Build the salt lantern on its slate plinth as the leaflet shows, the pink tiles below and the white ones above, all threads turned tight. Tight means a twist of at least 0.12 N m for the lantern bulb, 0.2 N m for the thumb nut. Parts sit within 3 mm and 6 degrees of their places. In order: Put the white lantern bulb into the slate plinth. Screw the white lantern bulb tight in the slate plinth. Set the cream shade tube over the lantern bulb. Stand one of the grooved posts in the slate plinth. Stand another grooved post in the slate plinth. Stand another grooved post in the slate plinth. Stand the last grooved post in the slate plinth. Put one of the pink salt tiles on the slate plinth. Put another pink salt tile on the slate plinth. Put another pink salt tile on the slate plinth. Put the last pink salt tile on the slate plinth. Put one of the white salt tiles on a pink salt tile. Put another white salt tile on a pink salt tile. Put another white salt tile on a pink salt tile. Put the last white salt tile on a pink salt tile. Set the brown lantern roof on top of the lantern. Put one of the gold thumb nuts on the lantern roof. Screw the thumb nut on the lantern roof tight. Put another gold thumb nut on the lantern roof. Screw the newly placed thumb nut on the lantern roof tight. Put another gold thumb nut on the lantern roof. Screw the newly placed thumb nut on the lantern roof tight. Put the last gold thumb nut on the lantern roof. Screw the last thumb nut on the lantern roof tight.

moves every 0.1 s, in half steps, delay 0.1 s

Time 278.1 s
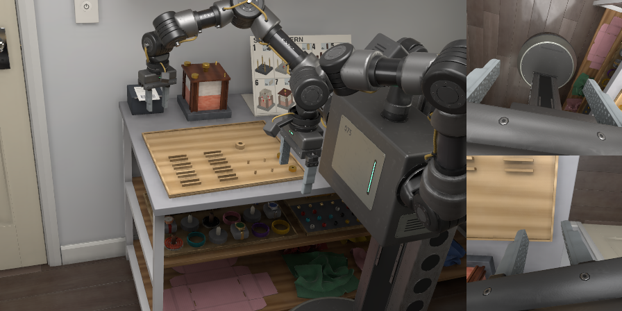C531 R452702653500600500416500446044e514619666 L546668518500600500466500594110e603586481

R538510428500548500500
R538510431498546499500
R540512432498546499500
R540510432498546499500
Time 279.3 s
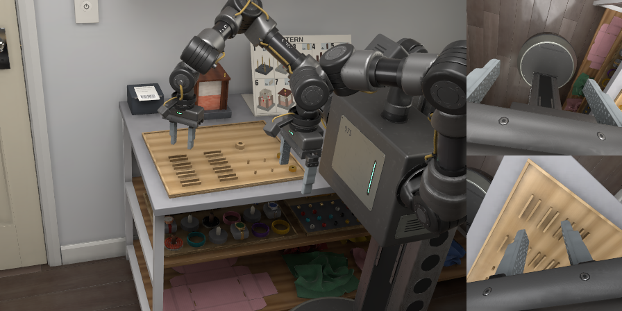C531 R476709611500600500408500539044e511620660 L546668518500600500466500594110e603587481

R514508478500514500500
R508506486498510499500
hold
hold
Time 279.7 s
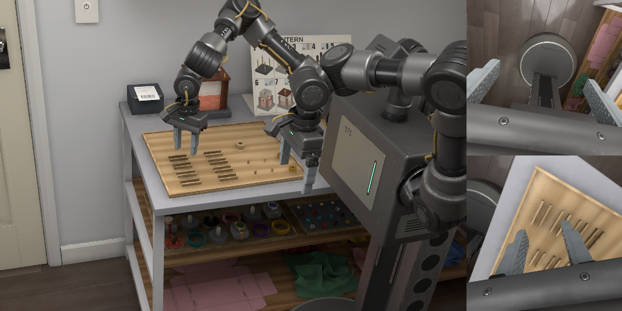C531 R478710607500600500412500548044e510621658 L546668518500600500466500594110e603587481

hold
B498500500
B490500500
R502500501 B480500500
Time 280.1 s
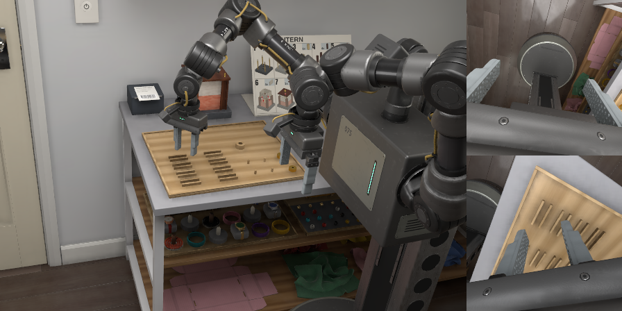C531 R479711607500600500412501548044e510621658 L546668518500600500466500594110e603587482

B469500500
B460500499
B452500499
B445500499
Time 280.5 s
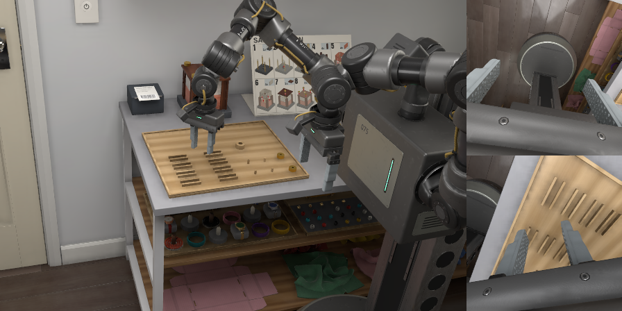C531 R493711612500600500412501548044e522621662 L560668524500600500466500594110e615587486

B439500500
B435500500
B434500500
B434500500
